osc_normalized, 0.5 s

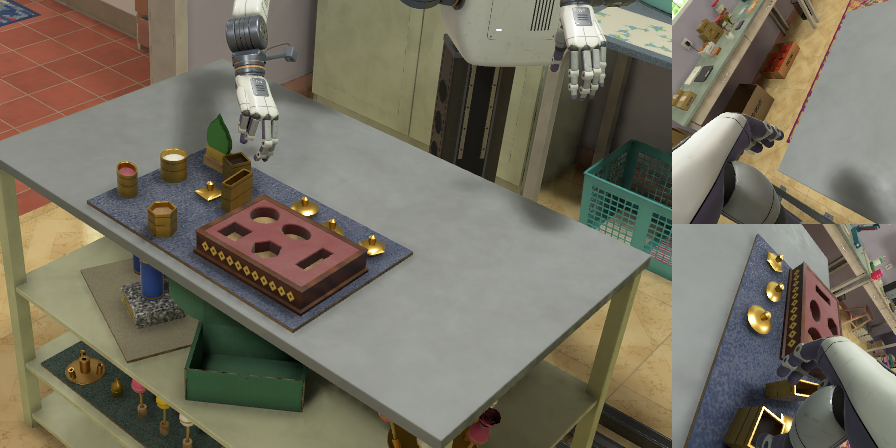R 332 -608 94, 9 -23 -97, 93 36 0, 60, tips 15 9 124, 24 84 125, 6 84 125, -10 40 66, -21 39 60. L 450 -29 290, 0 0 -100, -100 0 0, 96, tips 15 12 123, 21 -106 124, 4 -106 125, -13 -107 122, -28 -104 102. Base. Camera 2106 -820 1087, -82 18 -55, 17 98 7

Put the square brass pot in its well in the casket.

[-0.016, -0.047, -0.045, -0.107, -0.049, -0.001, -0.25, 0.000, 0.000, 0.000, 0.000, 0.000, 0.000, 0.000, 0.000, 0.000, 0.000, 0.000, 0.000, 0.000, 0.000, 0.000, 0.000, 0.000, 0.000, 0.000, 0.000, 0.000, -1.00, 0.000, 0.000, 0.000, 0.000, 0.000, 0.000, 0.000, 0.000, 0.000, 0.000, 0.000, 0.000, 0.000, 0.000, 0.000, 0.000, 0.000, 0.000]
